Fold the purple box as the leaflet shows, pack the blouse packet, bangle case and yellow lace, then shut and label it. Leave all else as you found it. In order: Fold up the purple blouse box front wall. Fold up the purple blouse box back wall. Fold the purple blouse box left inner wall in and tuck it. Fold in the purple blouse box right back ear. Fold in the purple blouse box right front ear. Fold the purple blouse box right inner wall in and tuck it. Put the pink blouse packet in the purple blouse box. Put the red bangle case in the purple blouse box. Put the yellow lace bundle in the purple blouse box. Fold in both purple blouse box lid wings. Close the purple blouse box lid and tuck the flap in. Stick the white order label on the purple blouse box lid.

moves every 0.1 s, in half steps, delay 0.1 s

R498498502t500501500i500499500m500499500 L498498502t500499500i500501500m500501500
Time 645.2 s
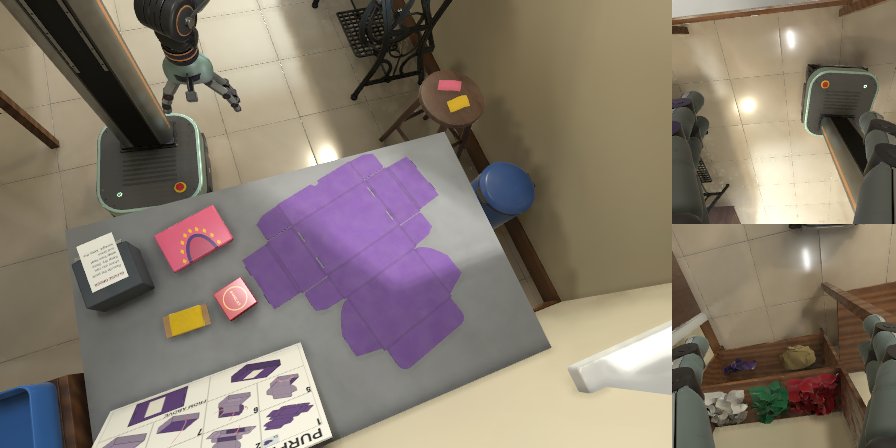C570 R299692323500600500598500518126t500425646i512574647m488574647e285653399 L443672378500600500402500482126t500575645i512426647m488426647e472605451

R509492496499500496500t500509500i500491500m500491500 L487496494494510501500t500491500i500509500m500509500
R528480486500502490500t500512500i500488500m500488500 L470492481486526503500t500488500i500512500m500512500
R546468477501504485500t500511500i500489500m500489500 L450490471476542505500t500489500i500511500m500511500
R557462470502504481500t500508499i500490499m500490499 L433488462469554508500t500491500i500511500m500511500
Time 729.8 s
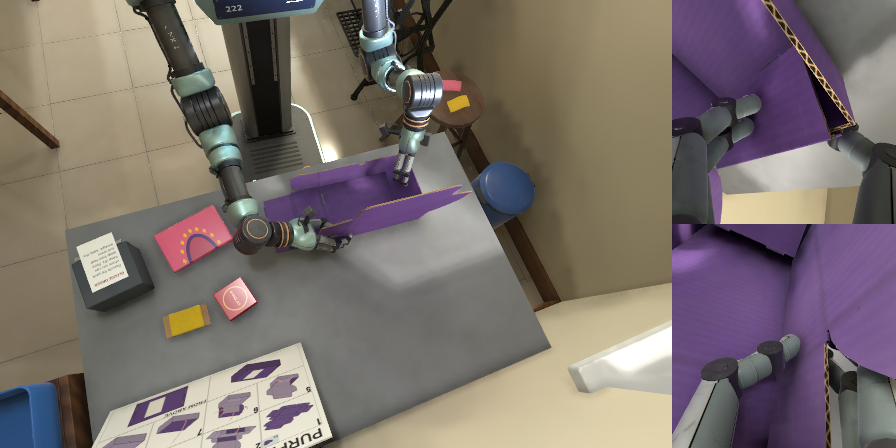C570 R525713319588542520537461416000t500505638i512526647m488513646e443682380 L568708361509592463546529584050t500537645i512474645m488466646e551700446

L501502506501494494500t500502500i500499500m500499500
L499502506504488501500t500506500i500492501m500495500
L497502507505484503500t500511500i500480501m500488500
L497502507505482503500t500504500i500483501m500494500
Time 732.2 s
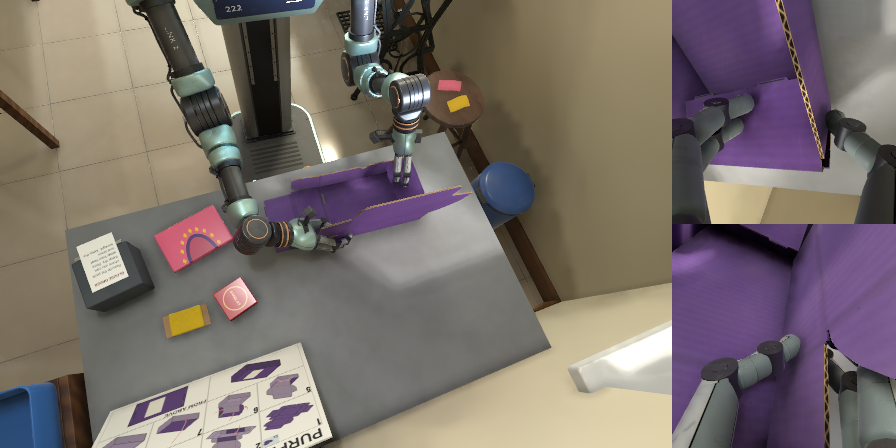C570 R525713319588542519537461416000t500505638i512526647m488513646e443682380 L564708362515595471510528596058t500540645i512471645m488459646e539700440

L500502502502502498500t500504501i500488503m500499501
L502502502502504498500t500519502i500474503m500487501
L507502505503510495500t500508501i500489501m500497500
L513504504504522491500t500511500i500488500m500490500
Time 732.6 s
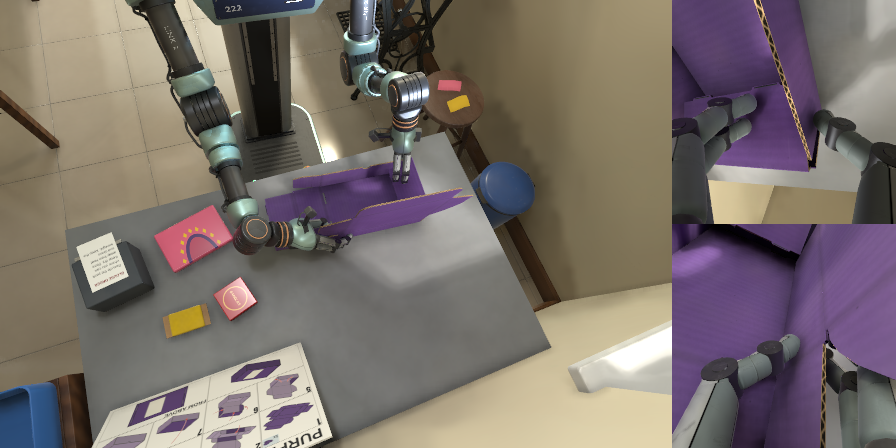C570 R525713319589542519537461416000t500505639i512526647m488513646e443682381 L564708363516594471513527595056t500537645i512465647m488462647e538701440

L515504501504530489500t500503500i500496500m500495500
L516502499500532490500t500507500i500492500m500491500
L513502495497528493500t500502500i500498500m500496500
L509502492497522496500
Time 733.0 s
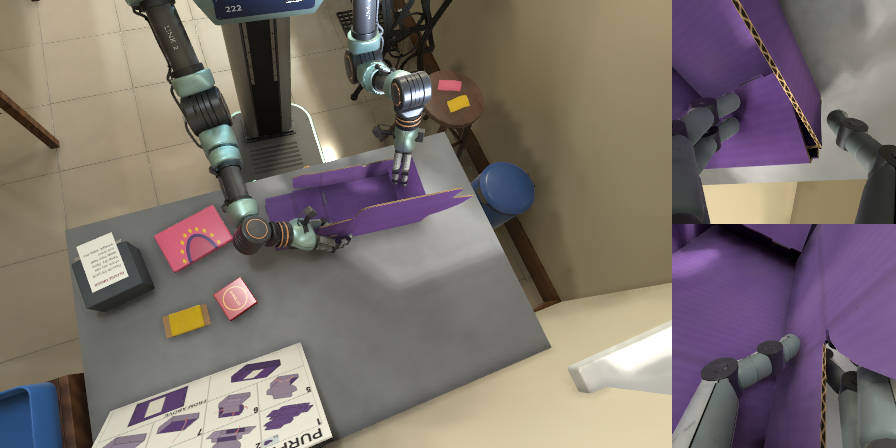C570 R525713319589542519537461416000t500505639i512526647m488513646e443682381 L567708364517594469533524591077t500547646i512454647m488452647e543701443

L505500493498516500500t500496500i500504500m500504500
L502500491496516501500t500494500
L502500491496518501500t500494500m500504500
L505502493498518500500t500495500i500503500m500504501
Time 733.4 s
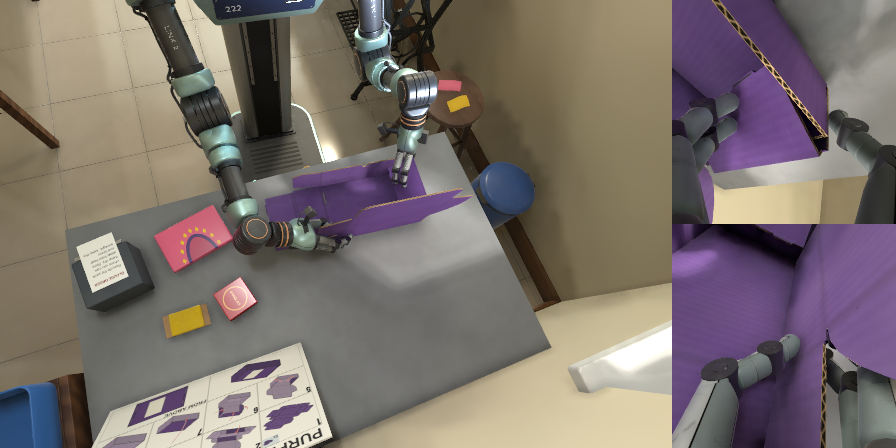C570 R525713319589542519537461416000t500505639i512526647m488513646e443682381 L569708362514592464547526584075t500545646i512455647m488452647e549700446

L504502491498518498500t500495499i500504499m500504500
L502500491498518498500t500495500i500505500m500505500
L502500491498518498500t500495500i500506500m500505500
L502500491498520498500t500495500i500506500m500505500
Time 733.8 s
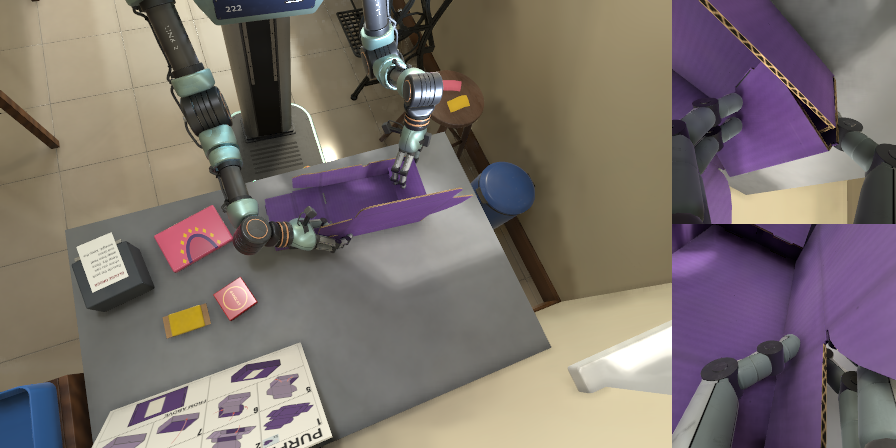C570 R525713319589542519537461416000t500505639i512526647m488513646e443682381 L569708361509591460558527576066t500540645i512458646m488456647e554699448

L502502491497522496500t500495500i500506500m500505500
L502502491497524496500t500495499i500506499m500505499
L502502491499526496500t500495499i500507499m500505499
L502500491501528494500t500495499i500507499
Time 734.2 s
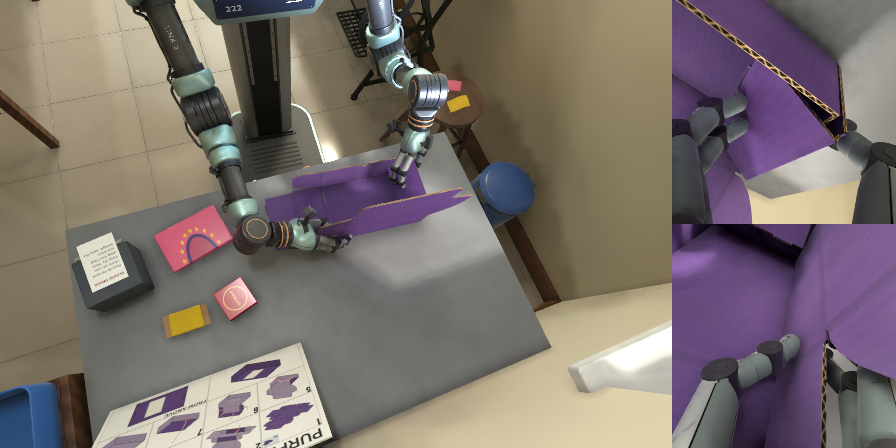C570 R525713319589542519537461416000t500505639i512526647m488513646e443682381 L570708359504590458571528565056t500535645i512462647m488462647e559698450

R492534510 L500500492501526494500i500507500m500504500
R492534512 L500502490502526491500t500496500i500507500
R491534516 L498502488502528489500t500496500m500503500
R489534518 L498500488502532487500t500496500i500506500m500503500
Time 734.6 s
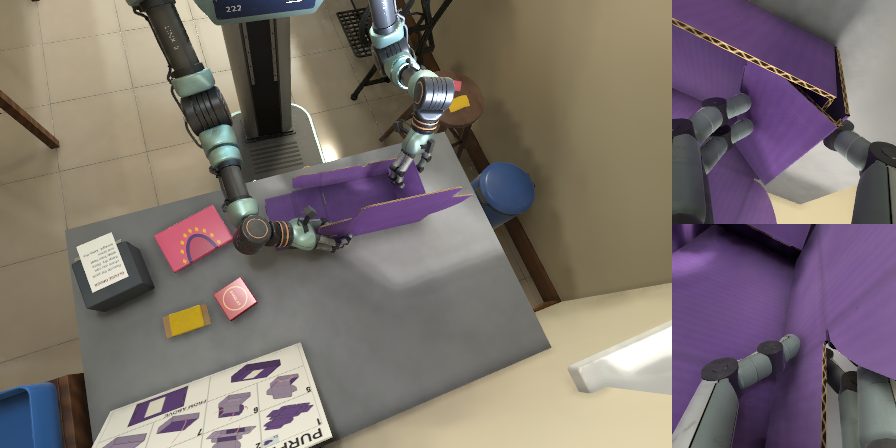C570 R525713319589542519537461416000t500505638i512526647m488513646e443682381 L570708357499591458584523549049t500532645i512465646m488466646e561697448

R489534518 L496500491502530487500t500494499i500506499m500503500
L497500494501516494500t500493499i500506499m500504500
L497498496500504498500t500492498i500507499m500505499
L500498498t500491498m500505499
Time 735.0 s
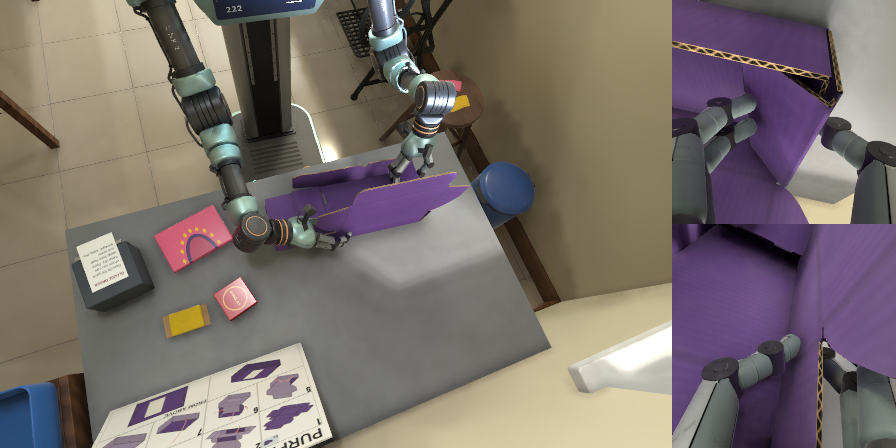C570 R525713320589542519537460416000t500506638i512525647m488515647e443684382 L570709356498591459593516532044t500530645i512469646m488469646e560697446

Lt500490498i500507499m500505499
L498498498500500500500t500489498i500507499m500505500
Lt500489498i500508499m500505500
Lt500489497i500509498m500505499
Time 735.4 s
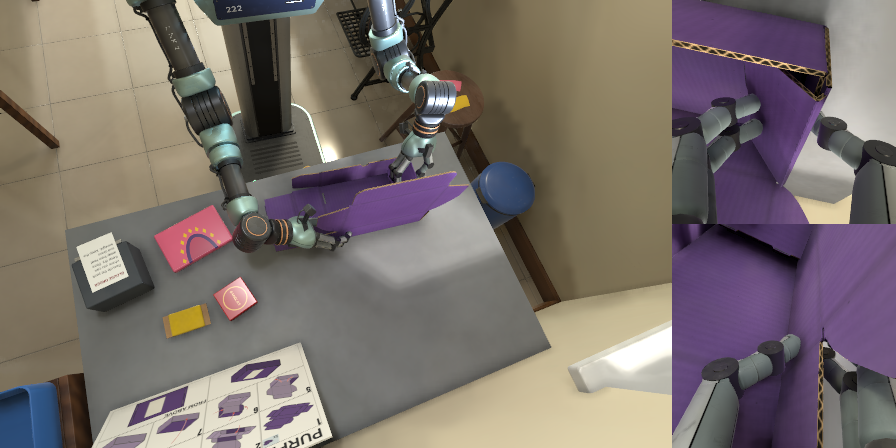C570 R525714320588542519537460416000t500506638i512525647m488515647e443684382 L570709356498591459593516532035t500525644i512473646m488475645e560697446

Lt500488497i500509498m500505499
Lt500486496i500509498m500505499
Lt500485496i500508499m500505500
Li500509498m500505499
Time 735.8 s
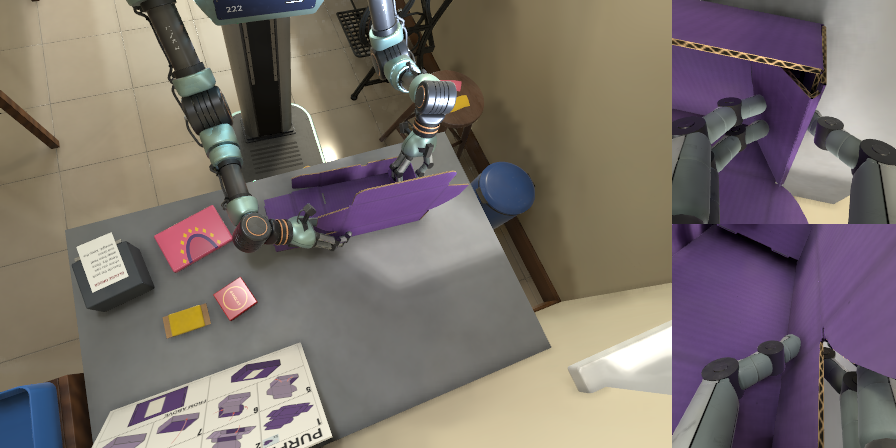C570 R525714320588543519537460416000t500506638i512525647m488515647e443684382 L570709356499591459593516532027t500523644i512478645m488480644e560697446

L495498495t500488497i500506499m500502500
Lt500493498i500501500m500498500
Lt500495499i500498501m500496501
Lt500497499i500497501m500495501
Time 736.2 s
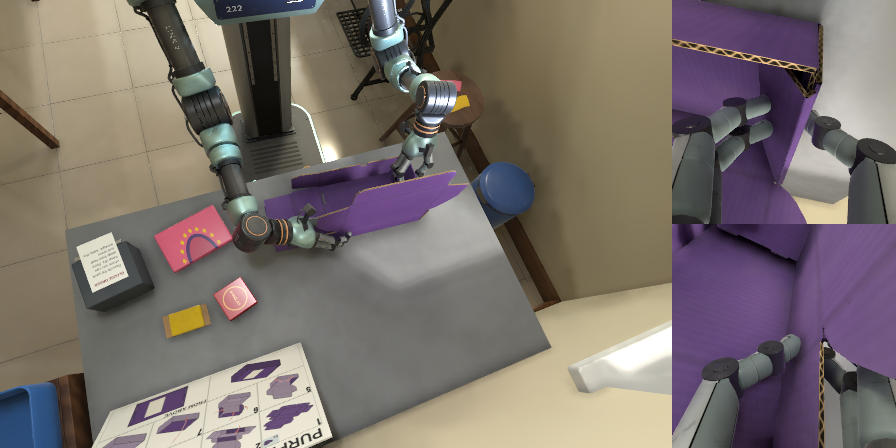C570 R525714320588543519537460416000t500506638i512525647m488515647e443684382 L571709356499591460593516532022t500521645i512481645m488483644e560696446

Lt500498500m500495502
Lm500496501
Lt500498500i500499501m500497501
Lm500498500
